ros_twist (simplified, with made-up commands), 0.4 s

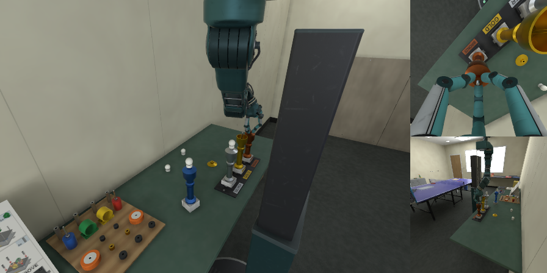R 168 -509 215, 0 1 -100, 96 28 0, 14, tips 0 -16 152, 12 7 152, -13 8 152. Base. Camera -135 461 697, 47 -75 -47, -85 -53 1

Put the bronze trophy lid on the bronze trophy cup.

twist: {linear: {x: -0.001, y: -0.001, z: -0.003}, angular: {x: 0.00, y: 0.00, z: 0.00}}
gripper: {position: 0.001}
thumb: {thumb_x: 0.000, thumb_y: 0.000, thumb_z: 0.000}
index: {index_x: 0.000, index_y: 0.000, index_z: 0.000}
middle: {middle_x: 0.000, middle_y: 0.003, middle_z: 0.003}
cmd_vel: {linear: {x: 0.000, y: 0.000}, angular: {z: 0.000}}
